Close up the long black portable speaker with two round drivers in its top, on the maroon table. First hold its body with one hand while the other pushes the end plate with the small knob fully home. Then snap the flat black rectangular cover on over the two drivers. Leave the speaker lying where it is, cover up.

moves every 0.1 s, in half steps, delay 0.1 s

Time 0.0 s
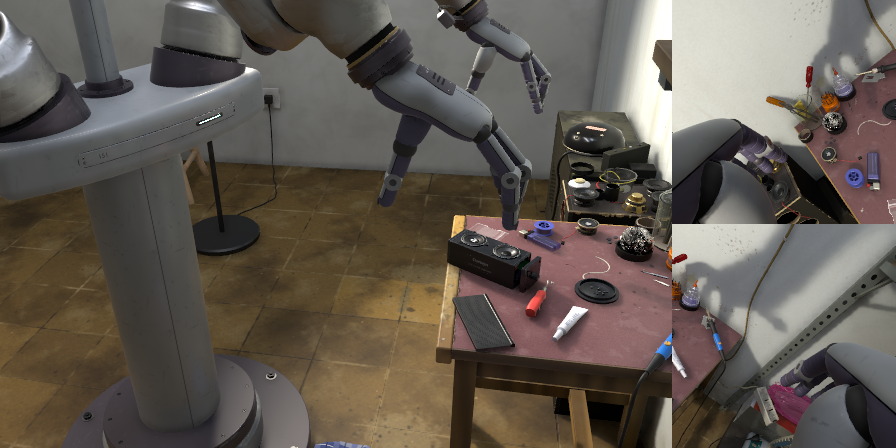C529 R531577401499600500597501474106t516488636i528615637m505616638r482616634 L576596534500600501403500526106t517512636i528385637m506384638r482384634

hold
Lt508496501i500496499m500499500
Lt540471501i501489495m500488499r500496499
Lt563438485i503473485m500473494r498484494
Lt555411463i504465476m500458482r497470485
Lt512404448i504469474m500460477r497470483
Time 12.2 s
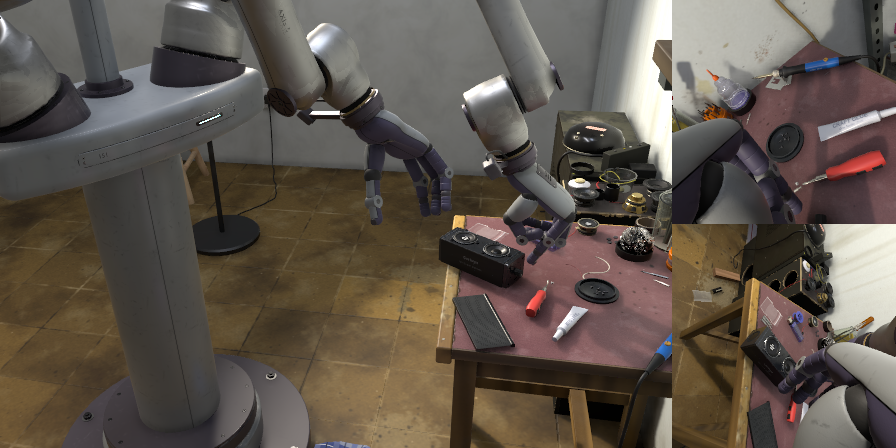C529 R525611461509588453580522556090t517498637i527604638m505604638r483605634 L578638472483599505405483525000t524451589i522448637m505464599r489470589

R435462423504516508500 L476426472502488500500
R435462423504518506500 L449454453504478500500
R435462423504518506500 L429488437504472498500
R435462423502518504500 L419506429502470490500
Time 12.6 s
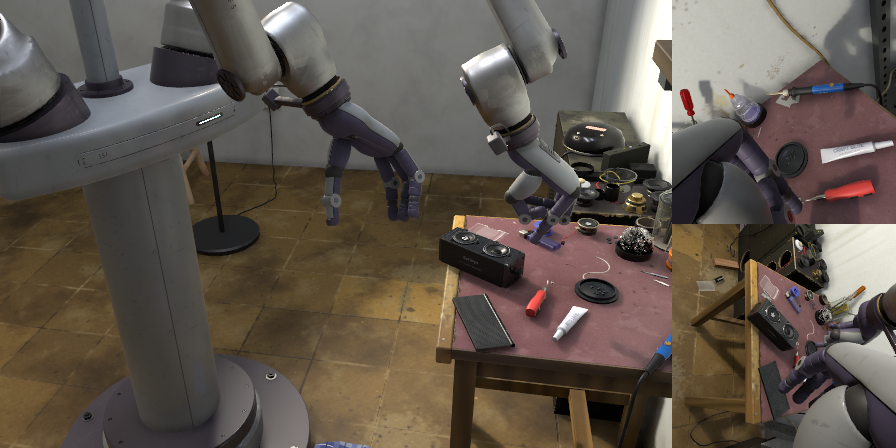C529 R510603445500589455585524547090t517498637i527604638m506604638r483605634 L574625465483599504403483516000t524451589i522448637m506464599r489470589

R435462423502520504500 L421516429500470486500
R435462423502522502500 L425524435500474482500
R439462425502520500500 L435536445498480482500
R445468435500518500500 L457550463498488486500
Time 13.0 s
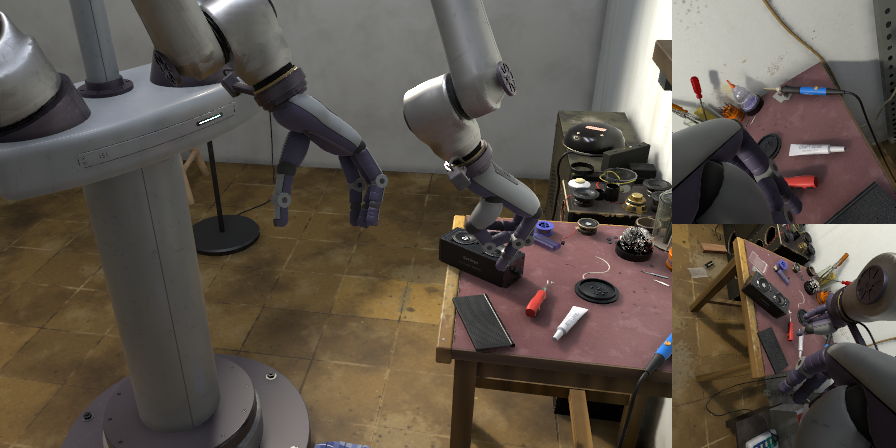C529 R496594428492590458591524535090t517498637i527604638m505604638r483605634 L557628450492600502400492494000t524451589i522448637m505464599r489470589

R453472445500516500500 L478556480498494492500
R461476455500514500500 L490550492
R471484466500512500500 L498538498
R486492482
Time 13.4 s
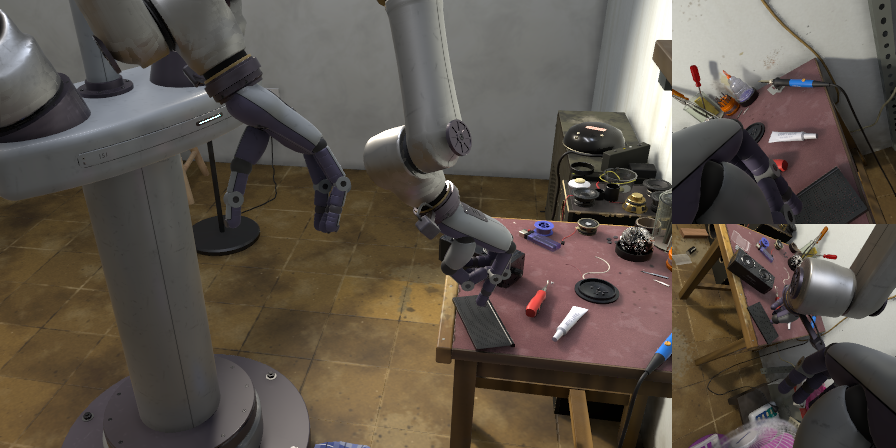C529 R485588415488591460594523524090t517498637i527604638m505604638r483605634 L551639445499600500401499489000t524451589i522448637m506464599r489470589

L500506502
hold
hold
Lt499500501i500499501
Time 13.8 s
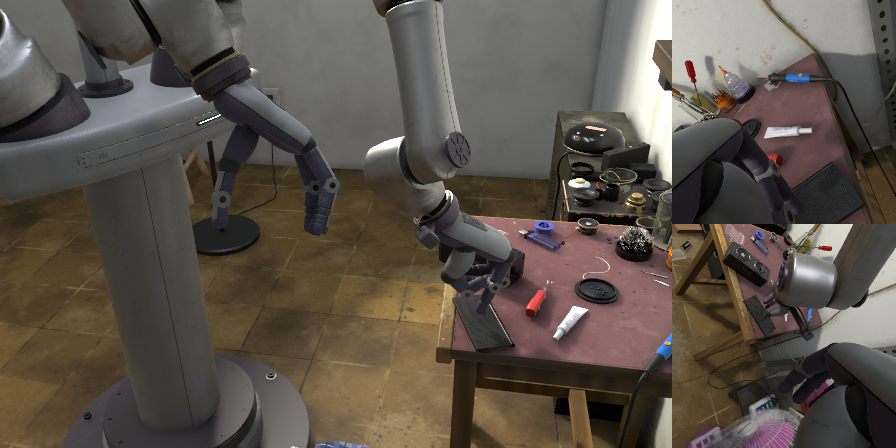C529 R483587413486591460595523521090t517498637i527604638m505604638r483605634 L551641445499600500401499489000t524451589i522448637m505464599r489470589

Lt499500512i501486504m500496508r500499503
Lt497514537i503464505m500477526r500492519
Lt494543546i505451502m500447537r497458543
Lt495555533i504455497m500429529r495436542
Lt497545512i503474496m500446513r494427524
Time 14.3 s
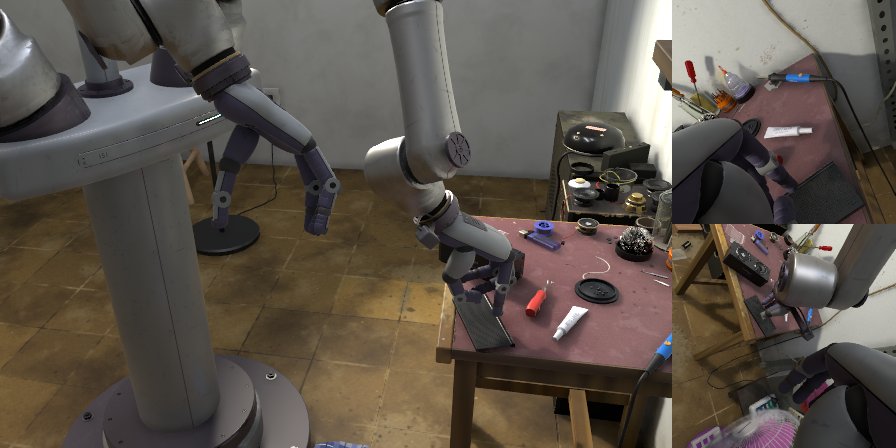C529 R483587413486591460595523521090t517498637i527604638m505604638r483605634 L551641445499600500401499489020t520464625i525415643m506441625r489459611

Lt499525499i501486496r496453505
Lm500489499r498478498
Lr499492498
hold
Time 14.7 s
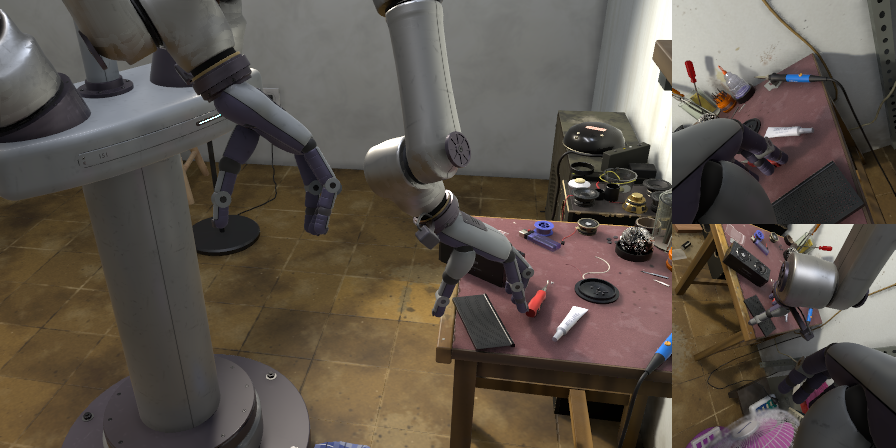C529 R483587413486591460595523521090t517498637i527604638m506604638r483605634 L551641445499600500401499489106t517510636i528386638m505387638r483388635

hold
Lt499491501i500504501m500505500r500504500
L500502500t499485501i499510501m500510500r501510500
L502506500t500485501i499513500m500512500r501511500
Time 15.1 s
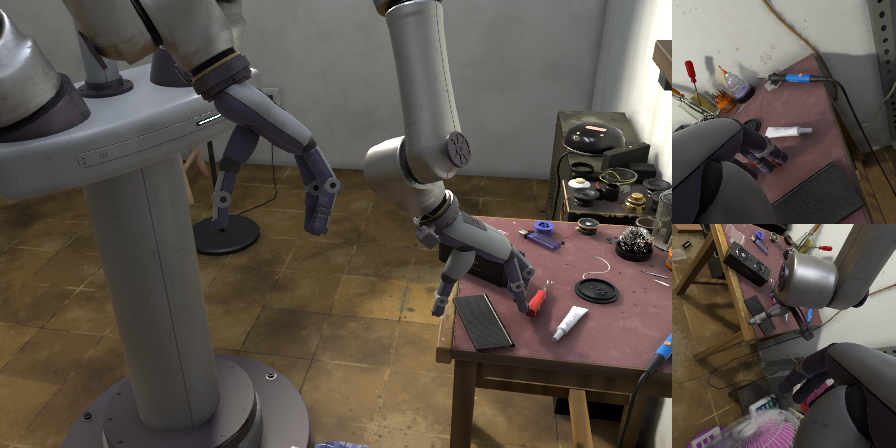C529 R483587413486591460595523521090t517498637i527604638m505604638r483605634 L551641445499600500401499489103t517507636i528388638m506387638r483387634

L502506500t500495500i499511500m500512500r501511500
L502506500t500499500i500505500m500501500r500505500
L502506500t500489500i500502501m500502500r500505500
L502506502t500498500i500500499m500501500r500501500
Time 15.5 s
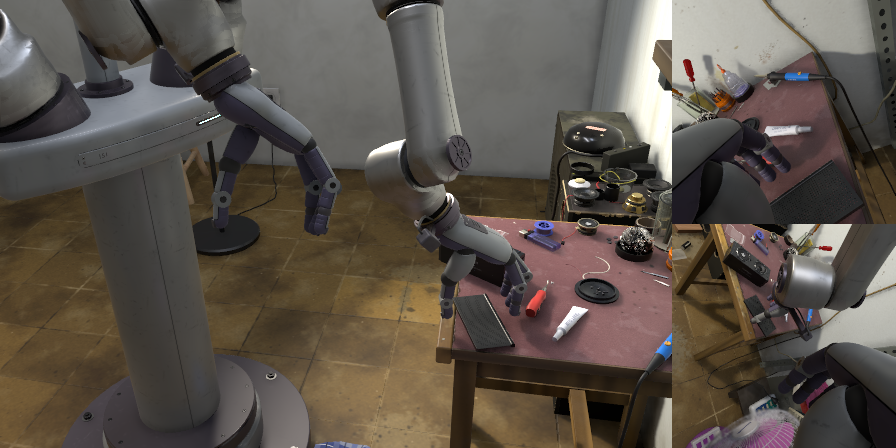C529 R483587413486591460595523521090t517498637i527604638m505604638r483605634 L552643445499600500401499489082t517497637i527400638m505397638r484399634

L502506502t500499500i500502500m500505500r500503500
L500506500m500505500
L500508500t500492500i500503501m500502500
L500510500t500501500i500499500m500501500
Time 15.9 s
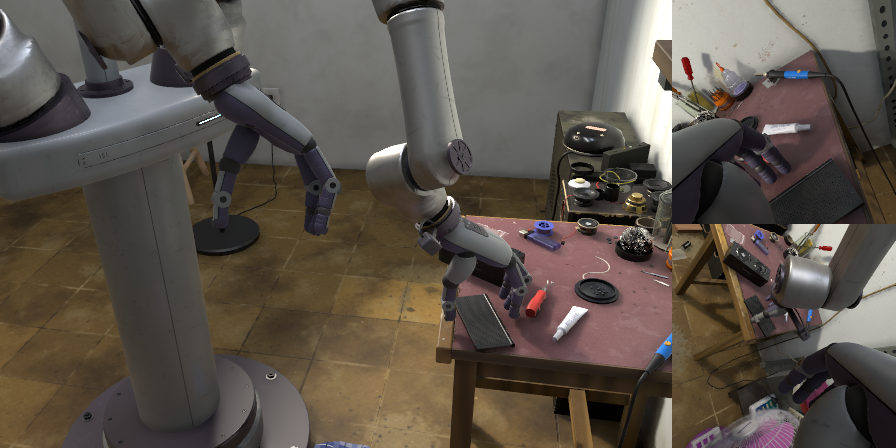C529 R483587413486591460595523521090t517498637i527604638m506604638r483605634 L552644445499600500401499489075t516494637i527402638m505402638r484402634

L500510500t500497500i500501500m500502500
L500510500t500505500i500501499m500501500
L500510500t500503500
L500510500
